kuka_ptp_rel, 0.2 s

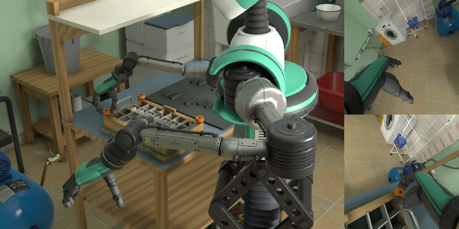R joints 28 31 -13 80 36 -64 -4, 584 -314 896, -1 0 -100, 99 17 -1, 22, tips 14 28 124, 24 65 125, 7 65 125, -10 41 58, -22 40 53. L joints 88 119 -89 129 82 -51 13, 336 449 1069, 0 0 -100, -100 0 0, 96, tips 15 12 123, 21 -106 124, 4 -106 125, -13 -107 122, -28 -104 102. Torso joints 349. Base. Camera -84 1411 1833, 21 -86 -47, -98 -22 -3

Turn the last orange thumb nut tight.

R: PTP_REL {A1 -0.71, A2 -6.65, A3 0.98, A4 2.63, A5 -22.13, A6 -7.39, A7 27.05}
R: GRIP(7.0)
R: SET_ring({ring_x 0.1, ring_y 0.8, ring_z -1.0})
R: SET_little({little_x -0.4, little_y 1.0, little_z -1.0})
L: PTP_REL {A1 0.03, A2 0.00, A3 0.11, A4 0.05, A5 0.03, A6 -0.12, A7 0.04}
